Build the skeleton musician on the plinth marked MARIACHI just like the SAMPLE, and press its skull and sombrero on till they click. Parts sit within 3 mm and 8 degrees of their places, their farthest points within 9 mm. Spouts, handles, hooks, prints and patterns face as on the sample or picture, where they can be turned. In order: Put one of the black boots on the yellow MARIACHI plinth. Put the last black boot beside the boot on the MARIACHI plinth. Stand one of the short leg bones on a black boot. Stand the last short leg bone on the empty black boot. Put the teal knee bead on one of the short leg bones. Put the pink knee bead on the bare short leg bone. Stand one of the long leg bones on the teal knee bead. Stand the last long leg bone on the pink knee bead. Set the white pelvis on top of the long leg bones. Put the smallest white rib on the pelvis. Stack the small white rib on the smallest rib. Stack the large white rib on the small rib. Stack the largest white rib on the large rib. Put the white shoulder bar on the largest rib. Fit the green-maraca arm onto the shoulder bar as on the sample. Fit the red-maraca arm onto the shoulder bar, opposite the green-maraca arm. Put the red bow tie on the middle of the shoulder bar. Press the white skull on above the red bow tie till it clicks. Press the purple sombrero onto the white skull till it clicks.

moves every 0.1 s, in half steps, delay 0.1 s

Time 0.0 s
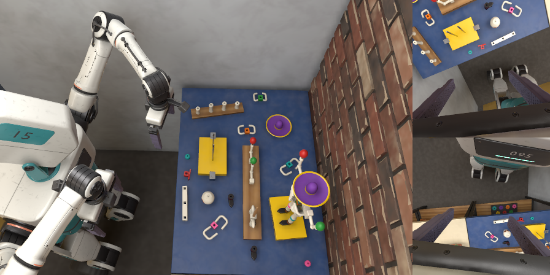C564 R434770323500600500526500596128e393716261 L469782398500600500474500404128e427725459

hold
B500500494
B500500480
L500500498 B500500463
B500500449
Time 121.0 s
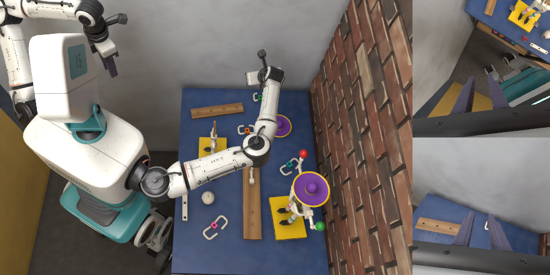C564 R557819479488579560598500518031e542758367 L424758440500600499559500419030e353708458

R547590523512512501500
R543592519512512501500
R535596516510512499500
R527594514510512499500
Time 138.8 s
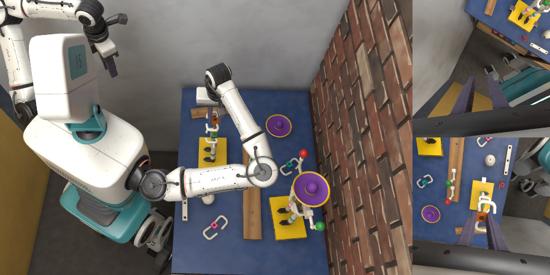C564 R513787409500600501400500502023e544741344 L424758440500600499559500419030e353708458

R500542500
R500550500
R500552500
R498554500
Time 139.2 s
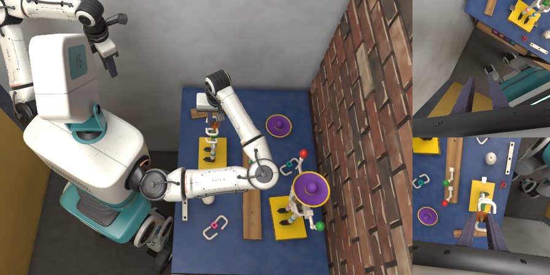C564 R513796409500600501400500502023e545744343 L424758440500600499559500419030e353708458

R500554500e504514492
R500548500
R500540500
R500530500
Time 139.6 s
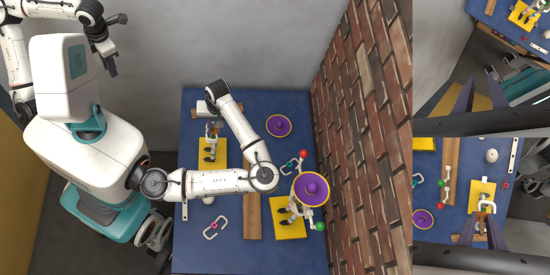C564 R513807409500600501400500502023e546747342 L424758440500600499559500419030e353707458

R500518502
hold
R500502500
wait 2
R500500500500500500512
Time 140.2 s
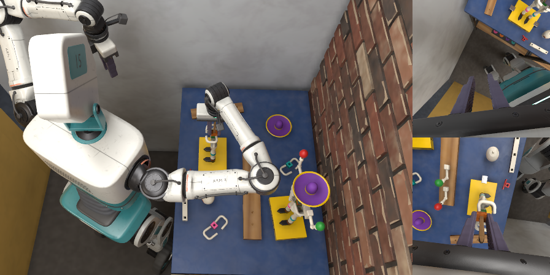C564 R513810409500600501400500502023e546749342 L424758440500600499559500419030e353707458

hold
hold
hold
hold
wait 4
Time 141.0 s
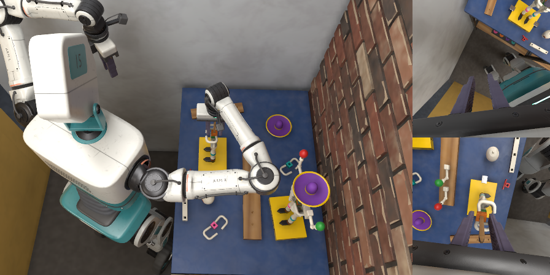C564 R513810409500600501400500502035e546749342 L424758440500600499559500419030e353707458

hold
R500488500
R500472500
R500450500
R500432500
R500422500
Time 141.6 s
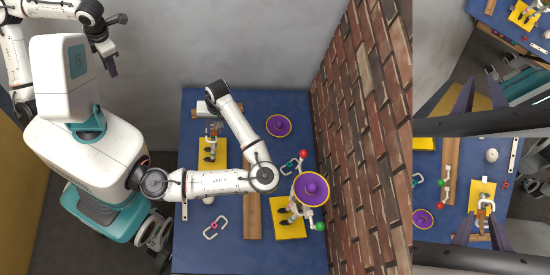C564 R513802409500600501400500502035e545746342 L424758440500600499559500419030e353707458

R502418500500502500500e492464504
R506420498502506500500
R516428497502512500500
R536444494502524500500
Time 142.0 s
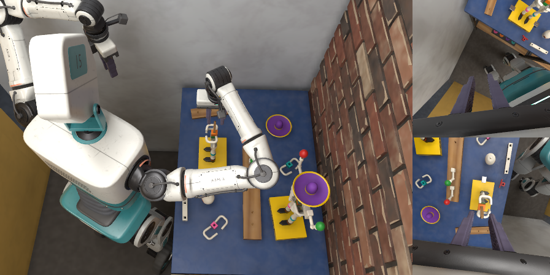C564 R513787409500600502400500504035e544741343 L424758440500600499559500419030e353708458

R554458491504532500500
R565472486506536500500
R569484486506536498500
R569498488506536498500
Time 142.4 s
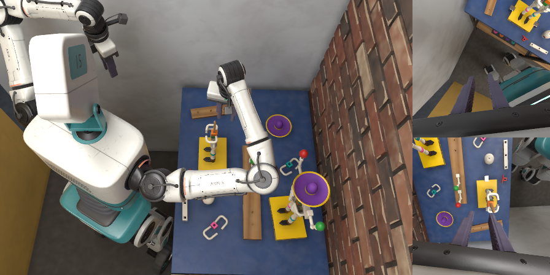C564 R526776407501600506404499529035e544740336 L424758440500600499559500419030e353708458

R568508492506536496500
R564518492506536496500
R562522492506536496500e500514472
R560528492504536496500e498508474
